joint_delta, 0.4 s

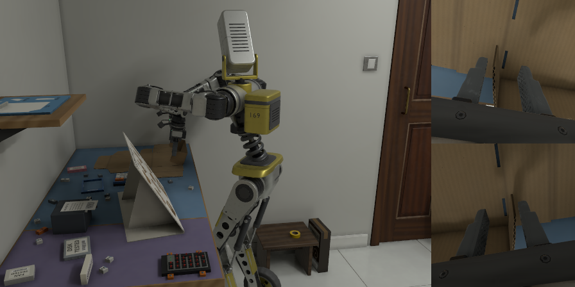R joints 98 35 -118 89 94 -57 13, 516 -168 75, 14 10 -98, 63 -77 2, 38. L joints 96 12 -113 105 82 -73 128, 381 18 76, 14 10 -99, 54 -84 -1, 39. Torso joints 417. Base. Camera -650 1593 685, 43 -85 -29, -89 -45 -1

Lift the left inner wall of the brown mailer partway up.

R542538514585493466285504 L549692505655525522475518 B500500500
